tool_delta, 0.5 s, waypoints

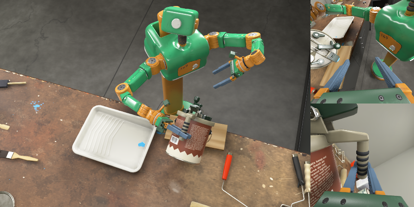R 42 1215 567, 79 -8 -61, -40 -82 -41, 25. L 201 1292 904, -74 67 -1, 6 8 99, 80. Camera 1492, -6 85 51, 100 7 0

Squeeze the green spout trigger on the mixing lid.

R540498496502507490475 L500502500500500500500
